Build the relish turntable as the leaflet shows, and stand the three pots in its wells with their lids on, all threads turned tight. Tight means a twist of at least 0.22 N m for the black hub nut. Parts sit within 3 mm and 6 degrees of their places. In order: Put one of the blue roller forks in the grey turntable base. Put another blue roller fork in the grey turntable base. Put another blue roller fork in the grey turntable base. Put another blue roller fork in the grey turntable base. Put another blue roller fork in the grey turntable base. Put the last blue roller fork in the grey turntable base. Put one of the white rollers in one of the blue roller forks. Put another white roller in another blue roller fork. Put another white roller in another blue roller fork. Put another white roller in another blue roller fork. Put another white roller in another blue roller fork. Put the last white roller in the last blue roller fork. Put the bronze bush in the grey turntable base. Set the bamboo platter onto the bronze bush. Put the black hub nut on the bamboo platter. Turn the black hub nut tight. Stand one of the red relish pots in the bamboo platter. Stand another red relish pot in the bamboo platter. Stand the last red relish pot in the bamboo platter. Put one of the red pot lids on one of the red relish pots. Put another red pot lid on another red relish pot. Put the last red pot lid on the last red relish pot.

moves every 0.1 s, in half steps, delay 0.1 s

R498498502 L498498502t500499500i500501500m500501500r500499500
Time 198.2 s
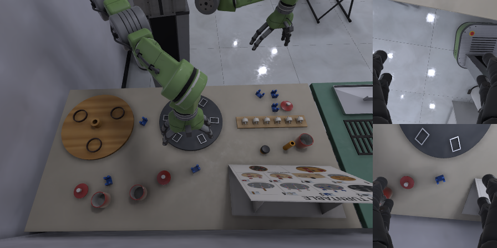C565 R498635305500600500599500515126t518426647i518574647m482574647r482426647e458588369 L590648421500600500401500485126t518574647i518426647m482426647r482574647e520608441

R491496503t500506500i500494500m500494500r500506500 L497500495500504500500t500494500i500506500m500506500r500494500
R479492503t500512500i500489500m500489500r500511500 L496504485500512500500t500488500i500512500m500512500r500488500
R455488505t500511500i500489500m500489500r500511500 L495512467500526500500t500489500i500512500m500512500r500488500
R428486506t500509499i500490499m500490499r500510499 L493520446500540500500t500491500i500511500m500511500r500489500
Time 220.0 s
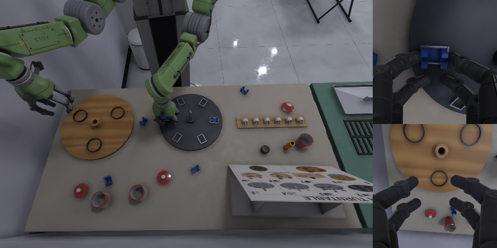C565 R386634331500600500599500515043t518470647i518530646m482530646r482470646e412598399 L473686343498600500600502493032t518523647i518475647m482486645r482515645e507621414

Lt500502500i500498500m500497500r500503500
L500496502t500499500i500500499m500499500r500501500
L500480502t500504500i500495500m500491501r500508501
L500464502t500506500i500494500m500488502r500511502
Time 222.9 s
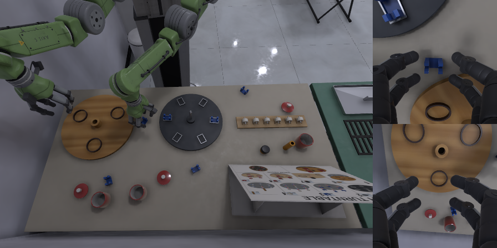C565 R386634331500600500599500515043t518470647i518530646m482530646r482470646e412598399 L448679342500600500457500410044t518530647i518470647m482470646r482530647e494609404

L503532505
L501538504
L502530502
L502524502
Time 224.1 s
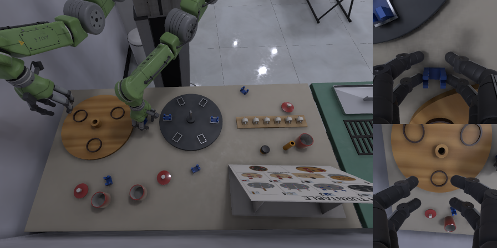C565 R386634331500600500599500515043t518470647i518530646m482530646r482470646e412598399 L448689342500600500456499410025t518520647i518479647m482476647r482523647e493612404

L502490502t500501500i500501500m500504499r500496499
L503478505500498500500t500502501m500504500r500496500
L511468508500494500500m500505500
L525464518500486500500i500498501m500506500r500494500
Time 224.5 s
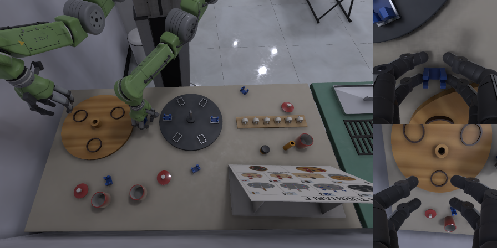C565 R386634331500600500599500515043t518470647i518530646m482530646r482470646e412598399 L449686343500600499457499410022t518519646i518481646m482476647r482523647e494612405

L547464534500474500500m500507499r500494499
L571466548500460500500m500507499r500493499
L593470562500448500500m500508498r500492498
L606476572502440498500
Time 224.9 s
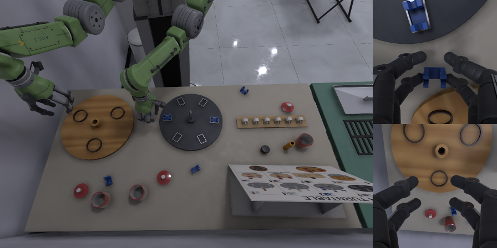C565 R386634331500600500599500515043t518470647i518530646m482530646r482470646e412598399 L459679350499600499478499403023t518520646i518480647m482477648r482523648e505615417

L613490578502434498500m500509498r500491497
L611502577502434498500
L600510569502442498500m500510497r500490497
L584516558502452498500r500490497
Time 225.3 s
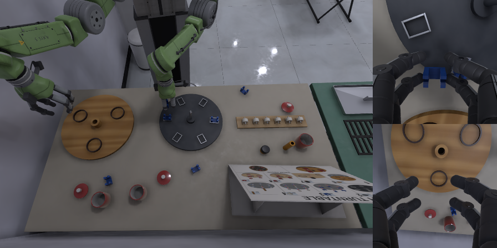C565 R386634331500600500599500515043t518470647i518530646m482530646r482470646e412598399 L482677365499600499522499403023t518520646i518480647m482477648r482523647e518618437

L560518540500466498500m500511497
L538518527500478498500m500511496r500489496
L518510513m500512496
L507504505502496500500r500488496
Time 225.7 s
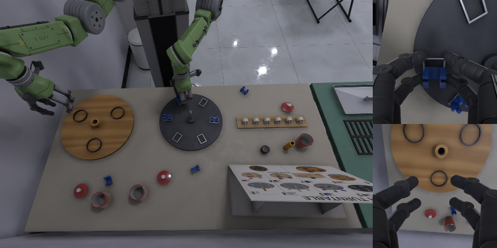C565 R386634331500600500599500515043t518470647i518530646m482530646r482470646e412598399 L493680372500600499543499410023t518520646i518480647m482477647r482523647e522619445

L502500502m500512496
Lm500513495r500487496
hold
Lm500514495r500486496
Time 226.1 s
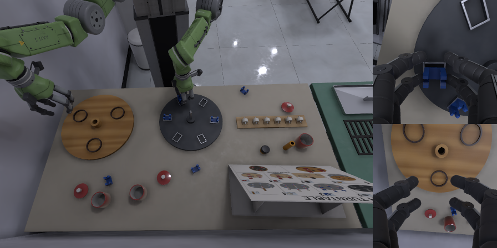C565 R386634331500600500599500515043t518470647i518530646m482530646r482470646e412598399 L493681373500600500544500410023t518520646i518480647m482478647r482523647e522619444

Lm500514496
L500506502r500485496
L498516502500500498500m500515495
L500520502r500484495
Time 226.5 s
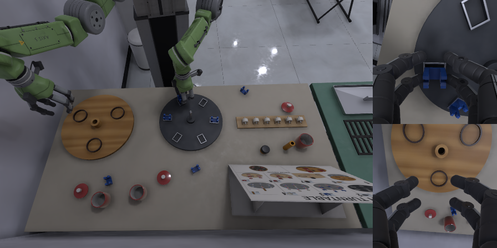C565 R386634331500600500599500515043t518470647i518530646m482530646r482470646e412598399 L493682373500600500544500410023t518520646i518480647m482478647r482523647e521619444

L500514500m500516495
L502510502
L502510502m500517495r500483494
L502508502
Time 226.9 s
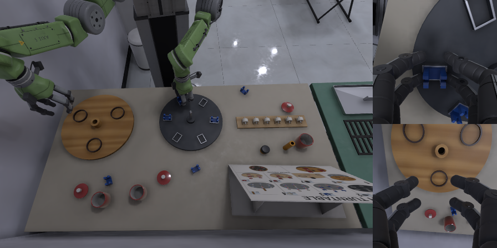C565 R386634331500600500599500515043t518470647i518530646m482530646r482470646e412598399 L493685373501600500544500410023t518520646i518480647m482478647r482523647e521620444

L500504502r500482494
Lm500518494r500482494
hold
Lm500519494r500481494
hold
Lm500520494
Lr500480493
L502502502
Lm500521493r500479493
hold
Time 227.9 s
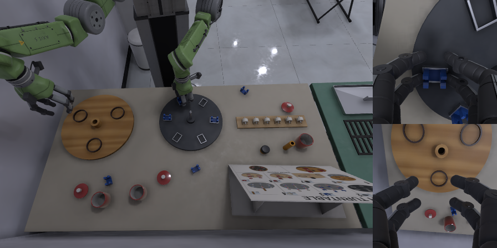C565 R386634331500600500599500515043t518470647i518530646m482530646r482470646e412598399 L493686373500600500544500410023t518520646i518480647m482478647r482522647e521620444

hold
L500500502t500507500i500493500m500515494r500485494
Lt500512500i500488500m500508495r500491495
Lt500516500i500483500m500501496r500499496
Lt500513500i500486500m500496497r500503497
Lm500493499r500506499
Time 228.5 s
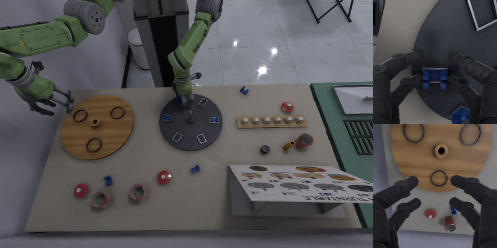C565 R386634331500600500599500515043t518470647i518530646m482530646r482470646e412598399 L492686373501600500544500410050t518534646i518467647m482477645r482524645e521621444

L502498502m500491500r500508500
L502498502m500489502r500511502
Lm500490502r500510502
Lm500493502r500508502
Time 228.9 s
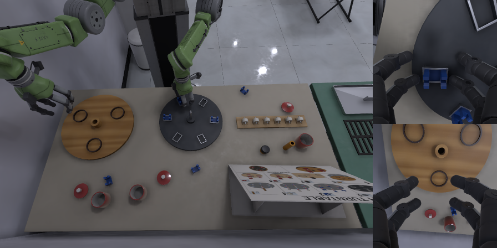C565 R386634331500600500599500515043t518470647i518530646m482530646r482470646e412598399 L493686373501600500544500410061t518539646i518461647m482466645r482533645e521620444

L500496502
L500476502
L502452502t500497500i500503500m500503500r500497500
L502440502t500495500i500505500m500505500r500495500
